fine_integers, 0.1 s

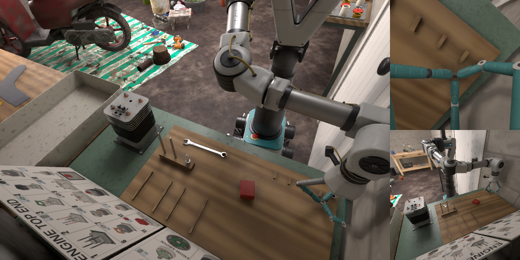R 593 160 4, 0 0 -100, 8 100 0, 10, tips 0 -11 167, 9 5 167, -10 6 167. Base. Camera 905 -74 662, -57 -25 -78, -32 94 -7
59265,16025,444,1215,31344,18,955,0,-1139,16667,939,518,16701,-998,553,16685,0,0,0

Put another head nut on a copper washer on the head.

59031,13882,3505,858,31369,26,0,0,-905,16599,658,402,16542,-784,453,16526,11,-10,-1
